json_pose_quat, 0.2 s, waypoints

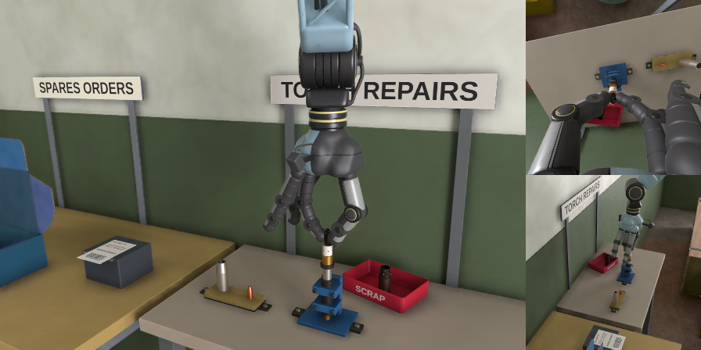R 702 194 172, 0 -1 -100, -21 98 -1, 5, tips 0 -16 175, 30 103 173, 0 12 178, -30 94 176. Camera 204 -315 456, 57 79 -25, 81 -59 -3
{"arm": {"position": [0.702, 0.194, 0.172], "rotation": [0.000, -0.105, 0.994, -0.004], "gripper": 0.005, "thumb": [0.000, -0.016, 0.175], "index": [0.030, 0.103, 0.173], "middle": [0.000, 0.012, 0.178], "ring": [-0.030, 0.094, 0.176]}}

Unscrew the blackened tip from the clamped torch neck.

{"arm": {"position": [0.700, 0.194, 0.171], "rotation": [0.000, -0.483, 0.876, -0.002], "gripper": 0.000, "thumb": [0.000, -0.003, 0.169], "index": [0.030, 0.109, 0.169], "middle": [0.000, -0.011, 0.167]}}
